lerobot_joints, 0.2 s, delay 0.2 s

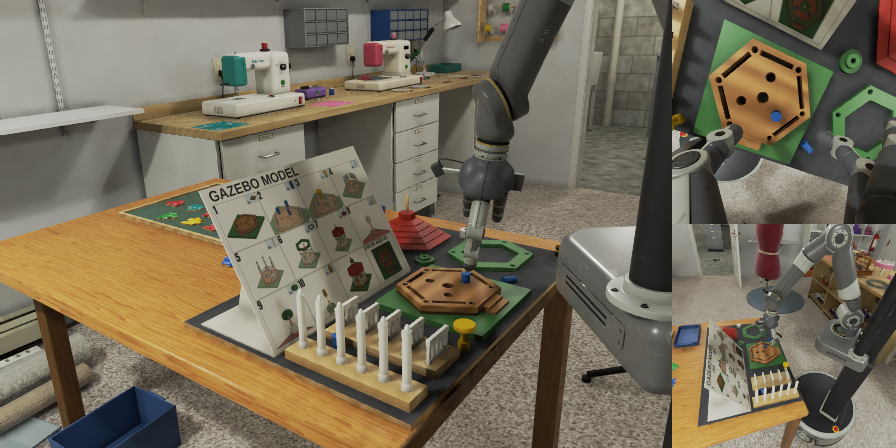R joints -32 21 -7 127 5 29 27, 459 208 119, 9 9 -99, 94 -33 6, 100, tips 0 -68 176, 30 124 157, 0 55 178, -30 124 157. Torso joints 696. Base. Camera -574 468 527, 94 1 -33, -1 -100 -4
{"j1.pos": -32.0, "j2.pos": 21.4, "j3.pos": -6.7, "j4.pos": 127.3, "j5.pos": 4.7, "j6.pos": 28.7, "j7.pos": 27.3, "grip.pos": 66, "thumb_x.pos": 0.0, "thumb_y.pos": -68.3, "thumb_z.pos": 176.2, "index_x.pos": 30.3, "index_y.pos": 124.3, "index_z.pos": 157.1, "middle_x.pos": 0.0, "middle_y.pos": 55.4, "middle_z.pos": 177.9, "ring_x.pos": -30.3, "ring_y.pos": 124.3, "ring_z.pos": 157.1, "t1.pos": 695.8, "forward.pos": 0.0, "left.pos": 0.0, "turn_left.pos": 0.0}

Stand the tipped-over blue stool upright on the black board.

{"j1.pos": -32.6, "j2.pos": 20.2, "j3.pos": -8.6, "j4.pos": 131.3, "j5.pos": 12.6, "j6.pos": 20.4, "j7.pos": 37.9, "grip.pos": 45, "thumb_x.pos": 0.0, "thumb_y.pos": -53.9, "thumb_z.pos": 176.2, "index_x.pos": 30.3, "index_y.pos": 123.9, "index_z.pos": 157.2, "middle_x.pos": 0.0, "middle_y.pos": 34.8, "middle_z.pos": 160.9, "ring_x.pos": -30.3, "ring_y.pos": 123.9, "ring_z.pos": 157.2, "t1.pos": 695.9, "forward.pos": 0.0, "left.pos": 0.0, "turn_left.pos": 0.0}
